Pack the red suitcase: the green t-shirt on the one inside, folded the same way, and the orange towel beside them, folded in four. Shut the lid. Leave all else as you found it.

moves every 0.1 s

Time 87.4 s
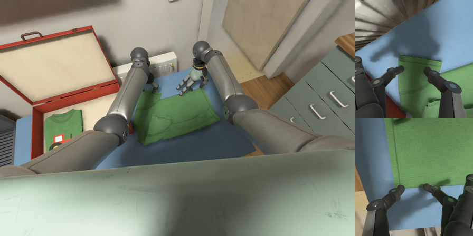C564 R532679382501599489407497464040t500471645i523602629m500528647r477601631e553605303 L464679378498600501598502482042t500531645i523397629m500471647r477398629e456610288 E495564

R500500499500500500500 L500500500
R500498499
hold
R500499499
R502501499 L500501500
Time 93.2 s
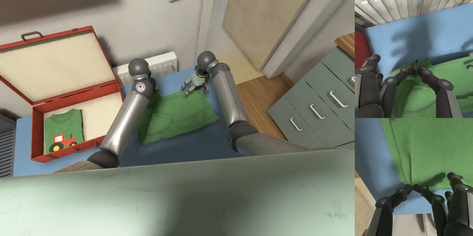C564 R532678380494599514407500464000t500487645i523577645m500505647r477578645e558619286 L470664364498596526600500507001t500515645i523423645m500497647r477423645e447626265 E495564

R502496494507500503500 L506490479507490501500
R502496495507500503500 L506493479507490501500
R503498494507500503500 L507496479507490501500
R502499495508500503500 L507499479507490501500
R503499495508500503500 L507502480507491502500
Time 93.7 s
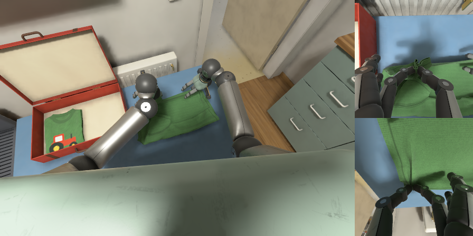C564 R533676378489595529407500463000t500487645i523577645m500505647r477578645e562625277 L473661352489591539596500527001t500515645i523423645m500497647r477423645e432626261 E495564

R503499495507500503500 L507506481506492502500
R502500495507500503500 L506508482506492502500
R502500495507501502500 L505509483506492502500
R503500495506500502500 L505509484506493502500
R502500495506500503500 L505509485505494502500
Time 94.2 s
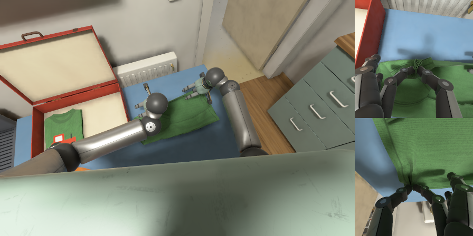C564 R534676376484590540407500464000t500487645i523577645m500505647r477578645e568628269 L476666343479586547591500541001t500515645i523423645m500497647r477423645e419619269 E495564

R503501495506500502500 L504509486504495502500
R502501495505500502500 L505510488503496502500
R502501496505500502500 L504510489503496502500
R502501496505500502500 L504509490504496501500
R501501496505500502500 L503508492504496501500
